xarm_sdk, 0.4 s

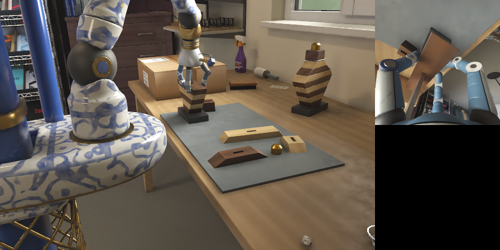R 404 285 141, 5 19 -98, -100 1 -5, 46, tips 0 -45 147, 18 15 143, -20 15 144. Base. Camera 28 -791 431, 29 89 -36, 94 -33 -4
arm.set_servo_cartesian([403.7, 284.9, 141.3, -177.1, 10.7, -90.1])
arm.set_gripper_position(275)
arm.move_thumb(0.0, -45.1, 147.1)
arm.move_index(17.8, 15.0, 143.4)
arm.move_middle(-19.6, 14.6, 143.8)
base.move(0.0, 0.0, 0.0)

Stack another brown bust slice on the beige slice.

arm.set_servo_cartesian([403.4, 285.0, 141.2, -177.0, 10.8, -90.0])
arm.set_gripper_position(304)
arm.move_thumb(0.0, -48.2, 147.1)
arm.move_index(20.3, 16.4, 143.3)
arm.move_middle(-22.3, 16.3, 143.6)
base.move(0.0, -0.2, 0.0)
